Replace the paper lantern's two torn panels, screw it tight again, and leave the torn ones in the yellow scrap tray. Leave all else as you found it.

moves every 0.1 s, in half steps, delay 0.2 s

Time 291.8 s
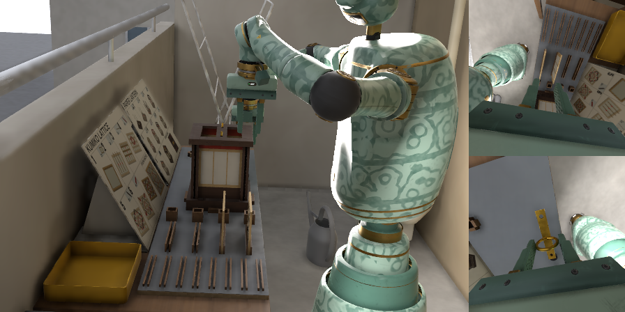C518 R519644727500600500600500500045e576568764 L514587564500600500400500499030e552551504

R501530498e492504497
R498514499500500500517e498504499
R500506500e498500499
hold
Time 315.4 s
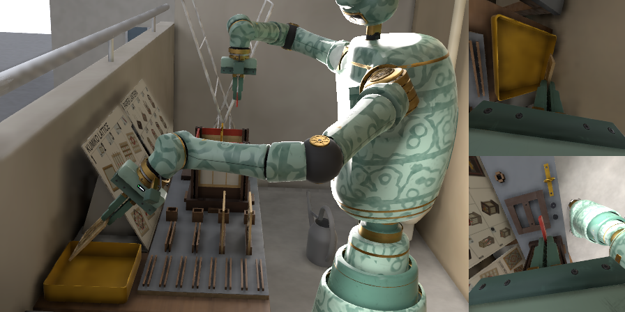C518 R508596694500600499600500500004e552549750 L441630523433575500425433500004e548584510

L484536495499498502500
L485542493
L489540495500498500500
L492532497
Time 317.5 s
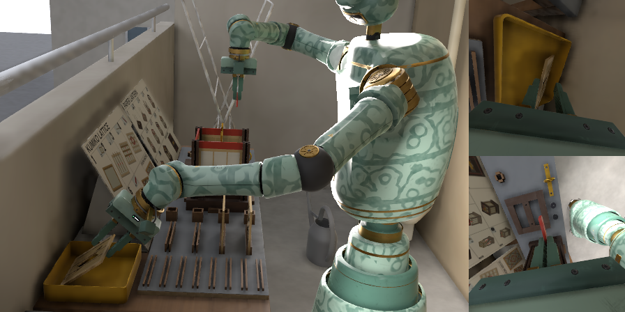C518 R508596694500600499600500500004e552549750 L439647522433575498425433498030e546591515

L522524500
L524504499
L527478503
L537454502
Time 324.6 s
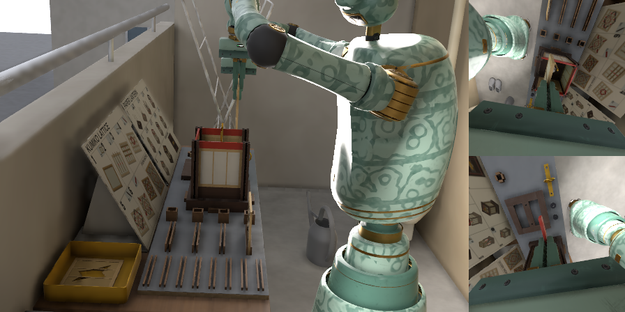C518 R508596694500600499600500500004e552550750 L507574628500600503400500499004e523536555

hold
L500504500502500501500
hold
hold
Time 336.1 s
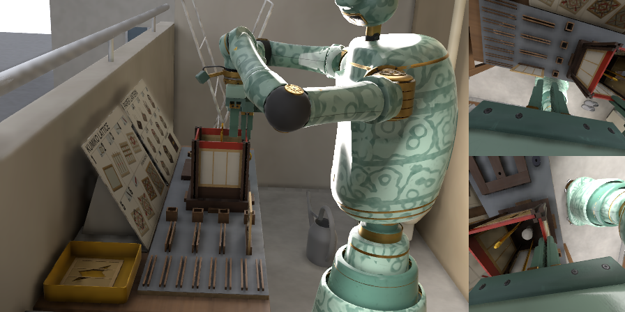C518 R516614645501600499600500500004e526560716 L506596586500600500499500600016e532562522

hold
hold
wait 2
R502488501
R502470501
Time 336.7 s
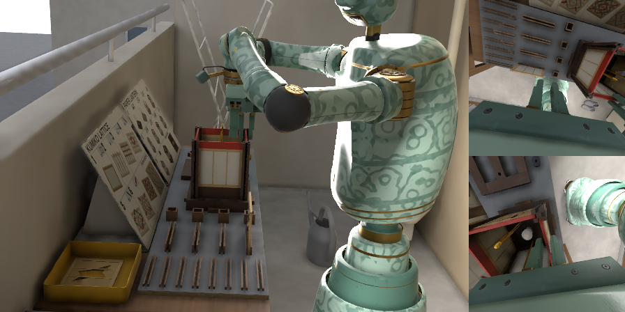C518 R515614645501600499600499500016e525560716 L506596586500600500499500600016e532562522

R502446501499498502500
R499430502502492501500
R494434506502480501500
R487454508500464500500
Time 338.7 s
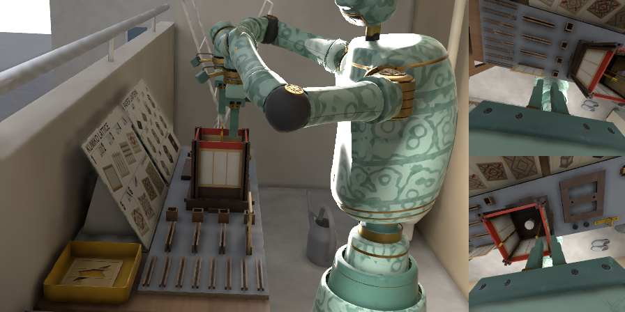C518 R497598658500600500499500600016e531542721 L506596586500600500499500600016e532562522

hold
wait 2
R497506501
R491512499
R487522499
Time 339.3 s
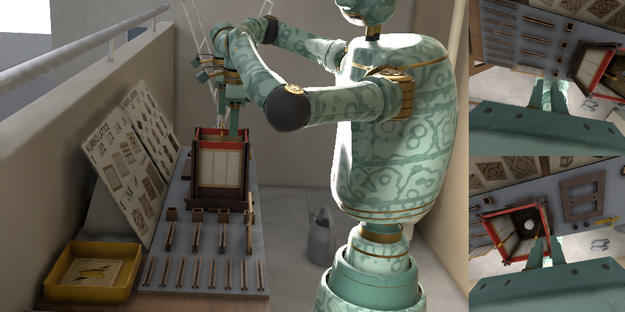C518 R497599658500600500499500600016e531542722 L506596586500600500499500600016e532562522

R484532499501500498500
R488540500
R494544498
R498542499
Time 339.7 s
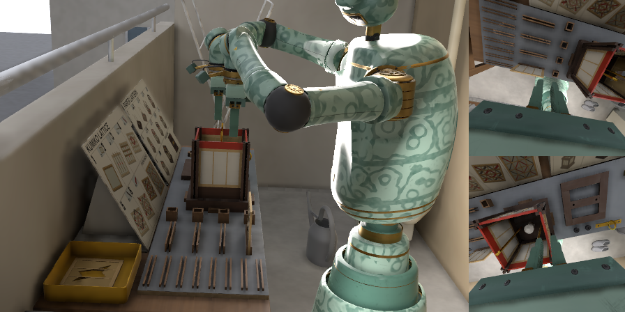C518 R494604658501600501499499600016e529545720 L506596586500600500499500600016e532562522

R500538500
R502528501
R502516501
R502508501
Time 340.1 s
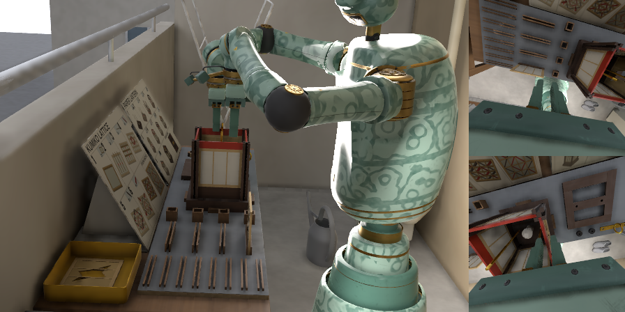C518 R493613658501600501499499600016e528549719 L506596586500600500499500600016e532562522

hold
hold
R501502498500500500484
hold
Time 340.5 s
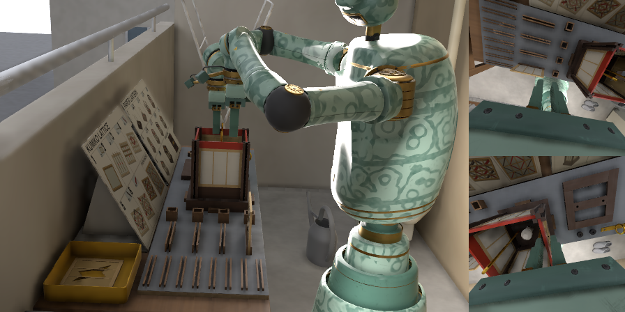C518 R493614658501600501499499600016e528551720 L506596586500600500499500600016e532562522

hold
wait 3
R502496501
R502488501
R502474501
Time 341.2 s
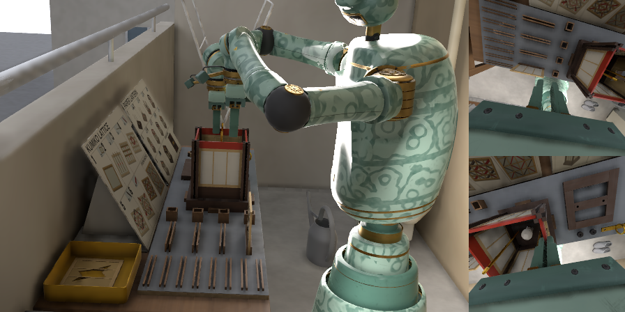C518 R493614658501600501499499600004e528551720 L506596586500600500499500600016e532562522

R502460501
R501444503 L501502503
R502438511 L499502509
R503446533 L495502533
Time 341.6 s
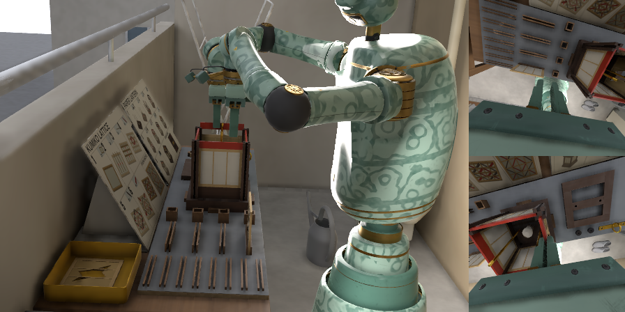C518 R493610658501600501499499600004e528547720 L506596586500600500499500600016e532562522

R504462557 L491500558
R506480583 L485500586
R509494596 L483498603500500500500
R509500601 L483498608
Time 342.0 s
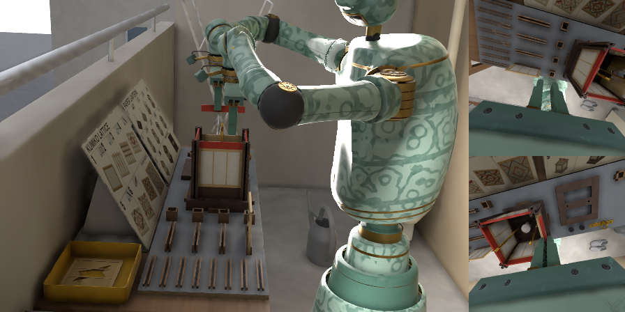C518 R494597665501600501499499600004e533541725 L504596592500600500499500600016e528561527

R509500601 L482498610e466498604
R509500601 L482500610
R509500601 L482500610502500501500
R509500596 L482500610
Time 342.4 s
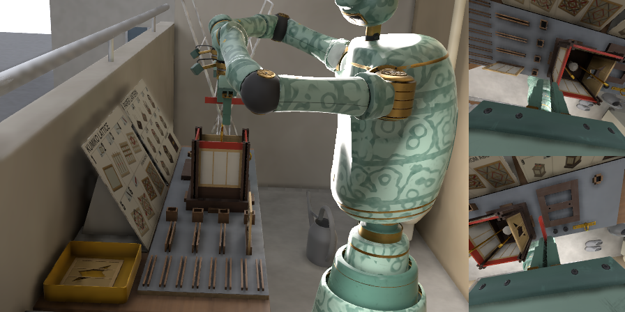C518 R495596686501600500499500600004e543541739 L500595615501600499499501600016e520559548

R508500586 L482498610
R506500564 L481500607
R504502538 L484502599
R502502516 L488512578e517514585
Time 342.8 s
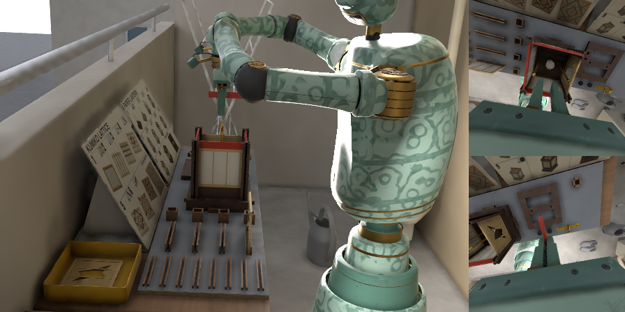C518 R497596704501600500499500600004e554542750 L497595636501600499499501600016e517558572

L491522551
L494524524
R501500498 L497518508
hold
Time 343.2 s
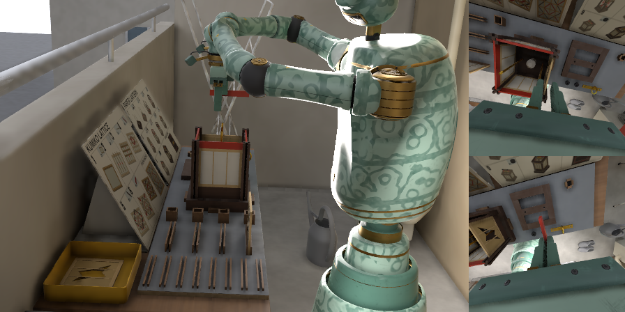C518 R498596712501600500499500600004e556543752 L493597656501600499499501600016e520560591

L500504500
hold
hold
hold
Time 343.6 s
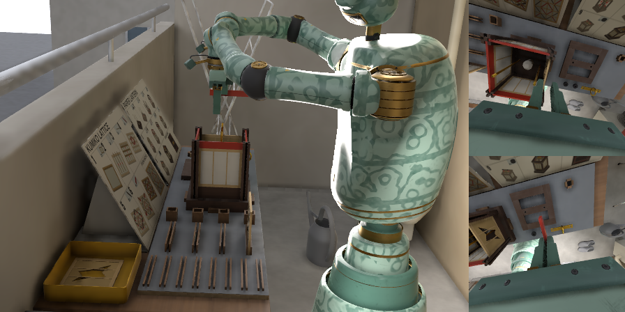C518 R498595712501600500499500600004e556543752 L493600657500600500499500600016e521562592

L501510498
L501520498
L503534499501498498500
L503546499
L501552498
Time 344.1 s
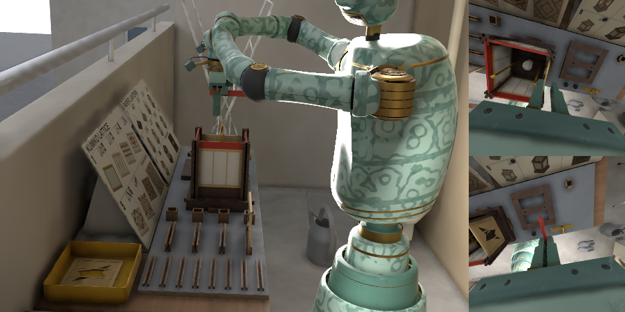C518 R498596712501600500499500600004e556543752 L493601657500600500499500600016e521563592

L500552500
L500550500
L500546500
L501536498
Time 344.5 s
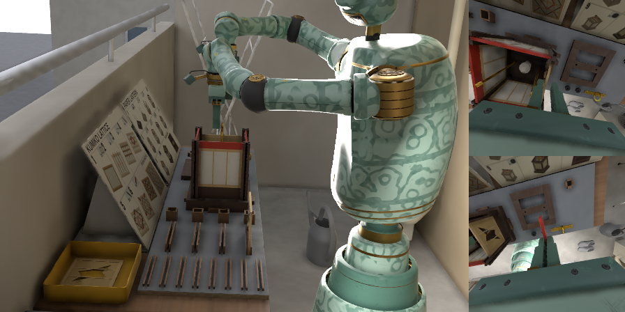C518 R498596712501600500499500600004e556543752 L493612657501600500498500600016e521570591

L501522498
L503510499
L502504501
hold
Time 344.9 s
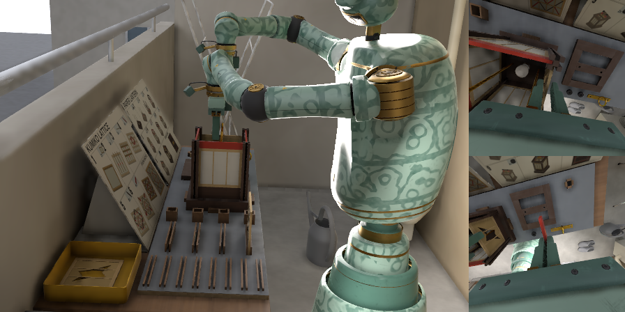C518 R498596712501600500499500600004e556543752 L493619657501600500498500600016e521575591

L500502500500500500484
hold
hold
hold
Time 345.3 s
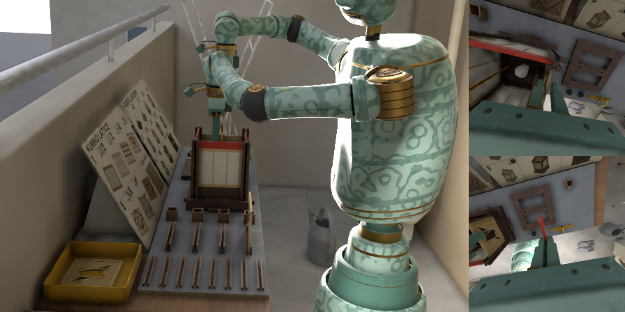C518 R498596712501600500499500600004e556543752 L493620657501600500498500600016e521576591

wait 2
L503490499
L503476499
L500454500
L500438500
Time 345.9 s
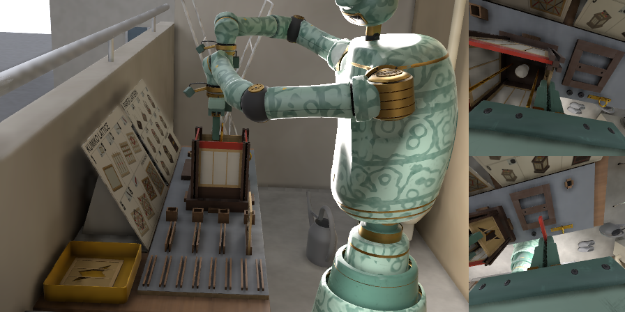C518 R498596712501600500499500600004e556543752 L493619657501600500498500600004e521575591

L503428499
L503424499
L502424501
L500424500
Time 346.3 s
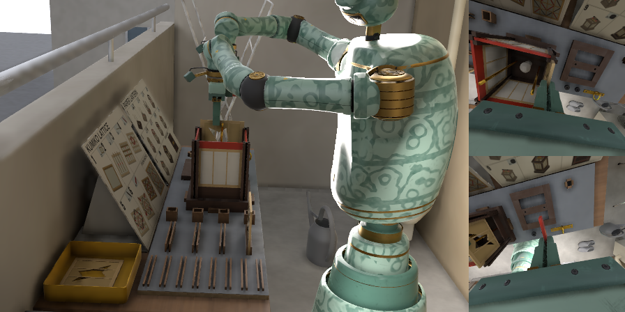C518 R498596712501600500499500600004e556543752 L493606657501600500498500600004e520566591

L501422498
L502420497500498500500
L504426483500488500500
L504438464500474500500
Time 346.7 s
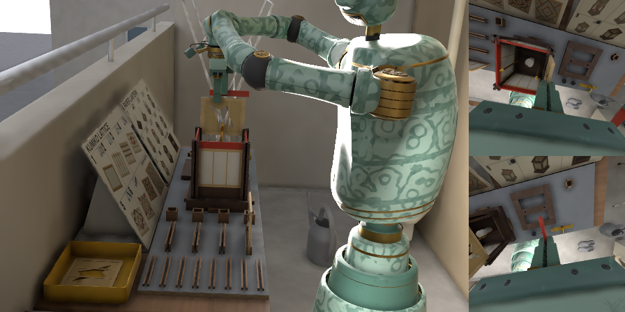C518 R498596712501600500499500600004e556543752 L493589657501600500498500600004e521554593

L505462437500456500500
L510484414501440498500
L512498401499430497500
L511504398499426497500
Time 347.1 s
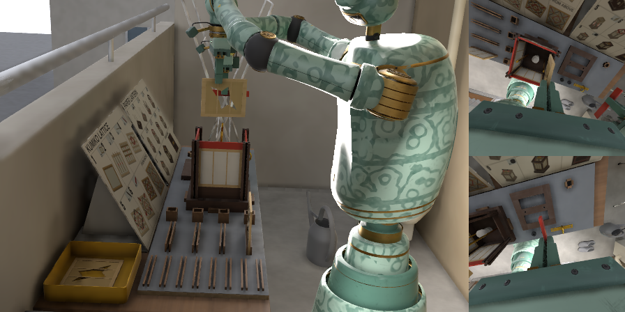C518 R498596712501600500499500600004e556543752 L493576650500600500479500598004e521542586

L511504398499424497500
L511504398499426497500e517482397
L510504397499426497500
L510506397498426499500
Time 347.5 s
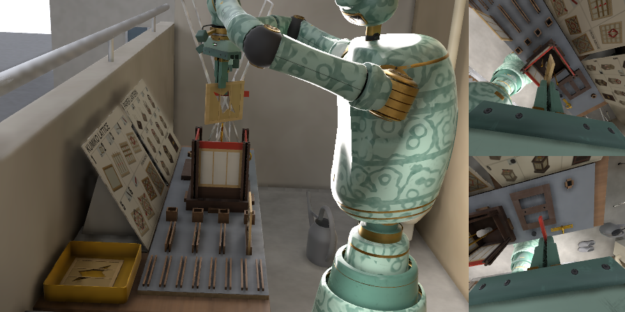C518 R498596712501600500499500600004e556543752 L495575628500600501432499573004e522536562

L509506398500428500500
L506508399500432500500
L497514398501448506500
L486522396500466512500
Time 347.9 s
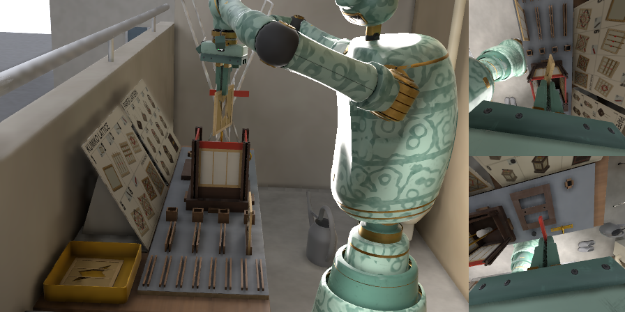C518 R498596712501600500499500600004e556543752 L497575606499600501404499527004e528533541

L477530395499482516500
L472534396499494521500
L469534397499498523500
L469534397498500525500
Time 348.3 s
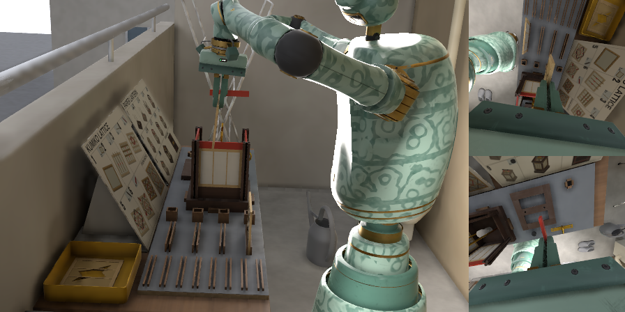C518 R498596712501600500499500600004e556543752 L494579584491600500400491499004e537537522

L469534397498500525500
L466534397499500523500
L463536402499500523500
L458542411499498523500
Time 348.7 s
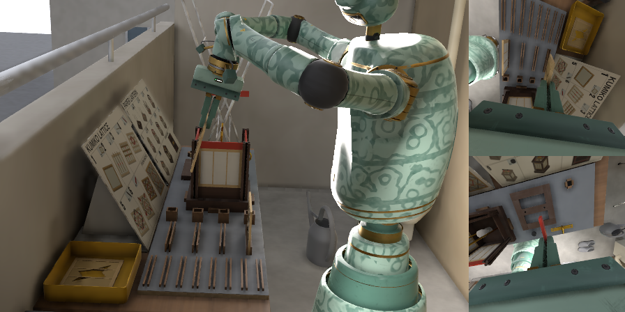C518 R498595712501600500499500600004e556543752 L488586561474596500404474498004e548548507

L445552426499498523500
L432560439499500523500
L427566448499500523500
L424568451499500523500
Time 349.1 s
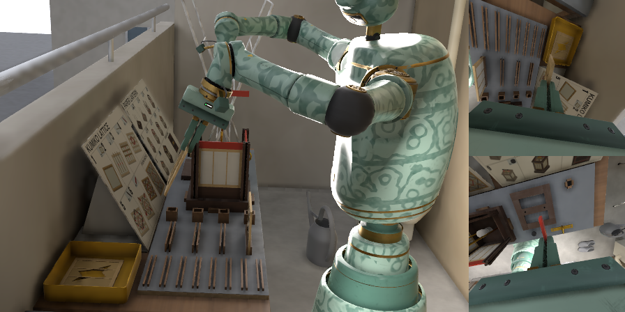C518 R498595711501600500499500600004e556543752 L478596542459591499409459498004e558558499

L423568453501500524500
L422568454501500524500
L423568457500500522500
L427566462500498519500e470528521
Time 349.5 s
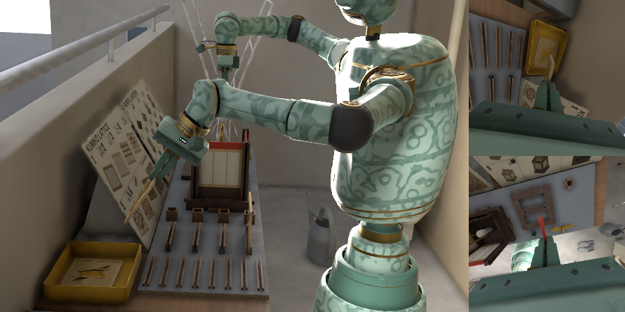C518 R498595712501600500499500600004e556543752 L462610531445583499417445498004e558565499

L438560474500498514500e469520523
L449550486499500509500e467522526
L464536496500500504500
L479524503
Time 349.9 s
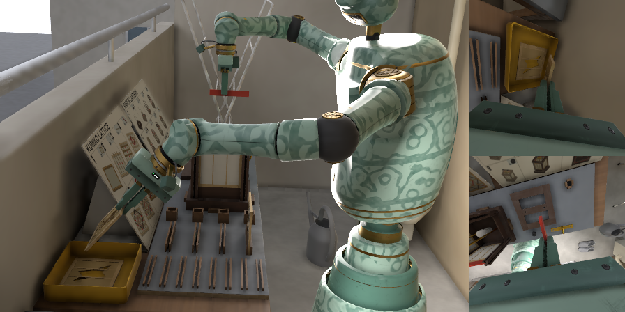C518 R498596711501600500499500600004e556543752 L447624522435576499424435498004e552571503

L491512503
hold
hold
hold
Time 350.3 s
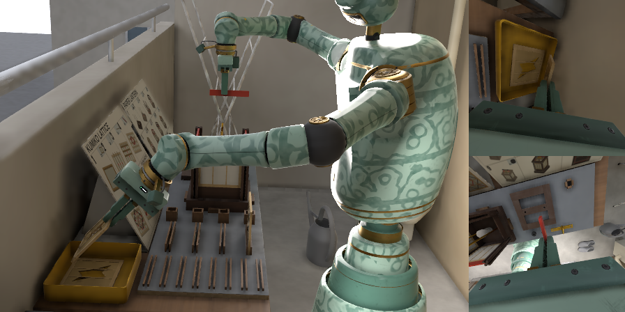C518 R498596712501600500499500600004e556543752 L442630522433574498426433498004e548574507

hold
L497506501
L493514500
L484526499
L479534499
L481538497
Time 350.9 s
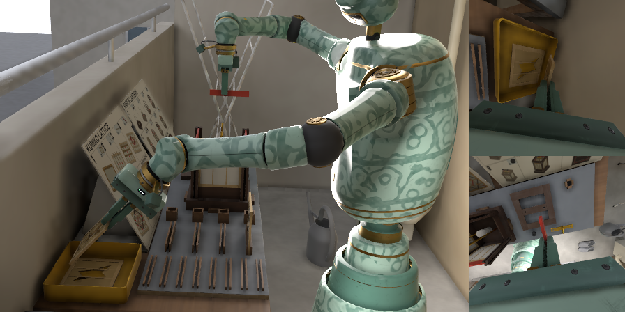C518 R498595712501600500499500600004e556543752 L441631522433574499426433498004e547575508

L482536498
L488530500
L496522500
L501514498
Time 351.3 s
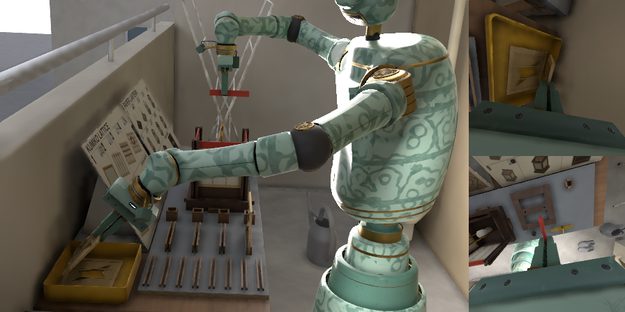C518 R498596712501600500499500600004e556543752 L436640521433575499425433498004e543579513

L501510498
hold
hold
L502500501
